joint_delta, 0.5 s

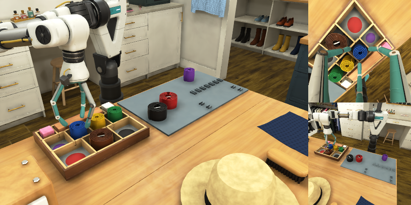R joints 107 98 -94 105 -95 103 7, 352 -544 81, -2 -10 -99, -100 1 2, 66, tips 0 -39 200, 34 20 199, -34 20 200. Torso joints 332. Base. Camera 937 -999 543, -47 73 -49, 84 54 -1

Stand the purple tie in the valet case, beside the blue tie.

R485401537586559526690501t500500500i500500500m500500500 B500500500
